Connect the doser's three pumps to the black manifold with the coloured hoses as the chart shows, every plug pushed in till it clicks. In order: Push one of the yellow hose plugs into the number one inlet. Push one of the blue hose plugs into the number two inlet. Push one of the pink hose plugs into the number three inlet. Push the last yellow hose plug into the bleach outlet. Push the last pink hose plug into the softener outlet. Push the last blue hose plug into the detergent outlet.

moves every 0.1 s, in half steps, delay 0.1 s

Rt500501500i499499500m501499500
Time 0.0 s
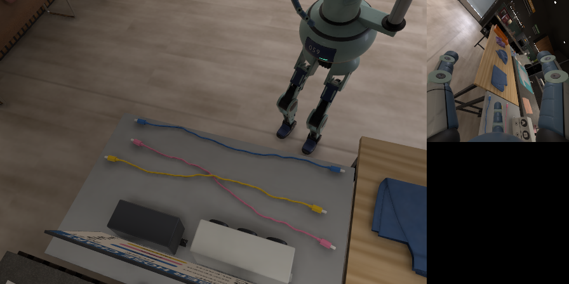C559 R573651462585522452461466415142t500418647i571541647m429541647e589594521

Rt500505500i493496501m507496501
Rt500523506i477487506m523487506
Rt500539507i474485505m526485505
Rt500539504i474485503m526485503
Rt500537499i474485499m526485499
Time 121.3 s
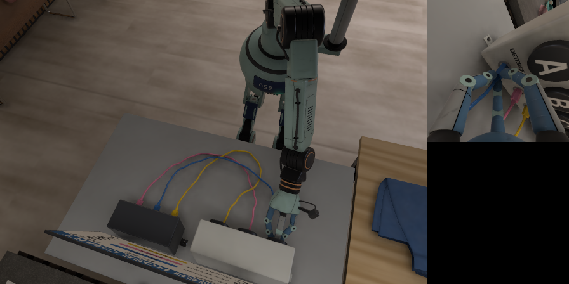C559 R530739308474559423409459499009t500489648i513507648m489506649e545636411

R501502506t500517491i494499497m522491487
hold
hold
hold
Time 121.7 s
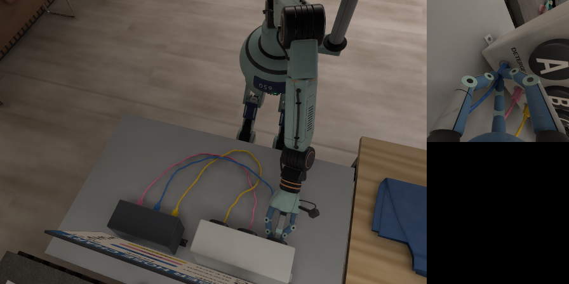C559 R530739309474559423409459500009t500492647i515510648m492509649e545636411

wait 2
Rt500488500i503502500m500499500
Rt500485498i504502500
Rt500487496i505503500
Rt500493499i502502500m500501500
R500500500t500503502i499500500
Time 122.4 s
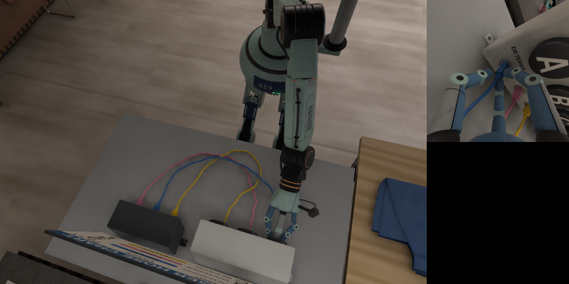C559 R530739309474559423409459500020t500480645i518511648m491509649e545635412

Rt500506503i498499500
Ri498498500
Rm498499499
Ri500499499m497499499
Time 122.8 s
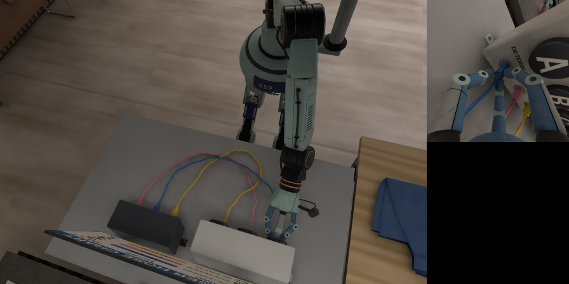C559 R530739309474559423409459499018t500482647i517512648m492510649e545635412

Rt500501500i501500499m496499499
Rm497499499
hold
R502498503t500494500i501500500m493503500
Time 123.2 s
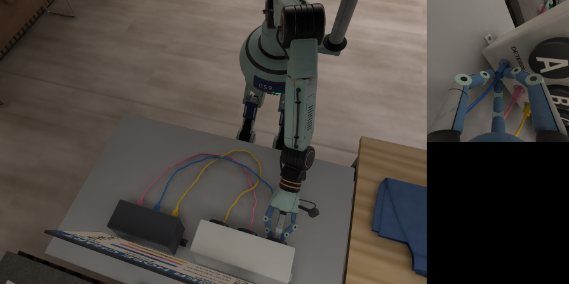C559 R530739309474559423409459499017t500485647i517511647m488508647e545635412

R506480515t500482500i511506500m483509500
R508460527t500471500i521512500m474514500
R513444543497500499500t500465500i530517500m468518500
R518436557t500463499i533519499m466519499
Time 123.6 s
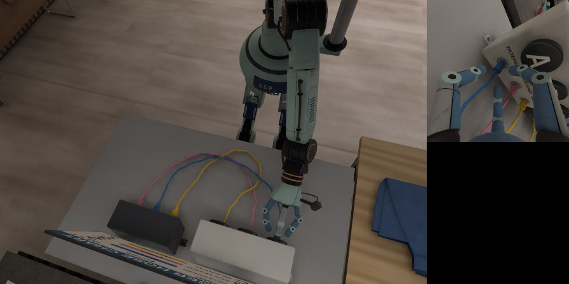C559 R532733314474559423409460500057t500462647i531518647m469518647e545631415

R521430564498500501500t500462499i535520499m466520499
R524428569497500502500t500476500i525514499m475514499
R523430570
R522434568498500501500t500495499
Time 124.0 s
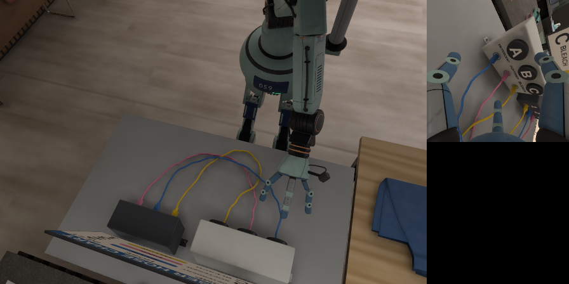C559 R536718328474556421409459500142t500421647i569540647m431540647e547616427

R519446558497500502500
R515458544t500498500
R509476525
Rt500501500
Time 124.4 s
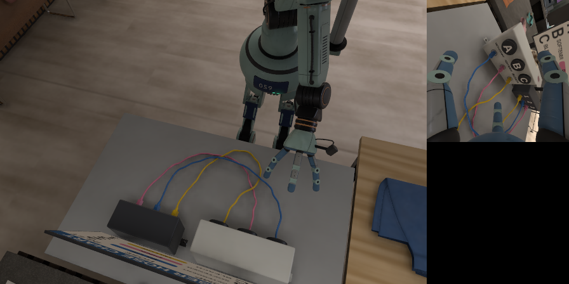C559 R540707340474554420409458501142t500417647i571541647m429541647e549605441

hold
hold
hold
hold
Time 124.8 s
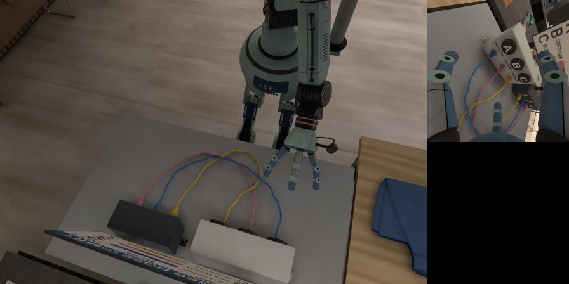C559 R540707340474555420409458501142t500418646i571541647m429541647e549604442

hold
hold
hold
hold
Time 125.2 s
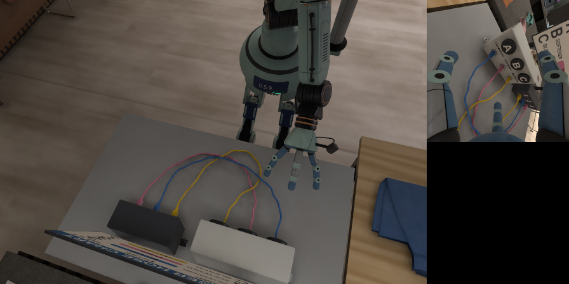C559 R540707340474555420409458501142t500418646i571541647m429541647e549604442

hold
hold
hold
hold
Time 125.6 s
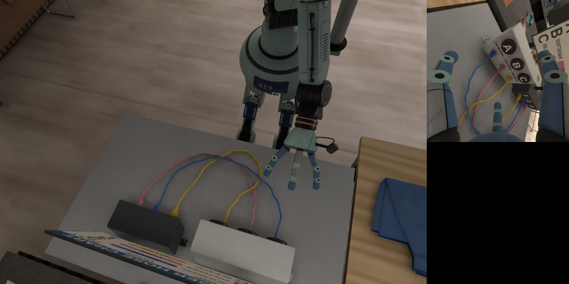C559 R540707340474555420409458501142t500418646i571541647m429541647e549604442

done
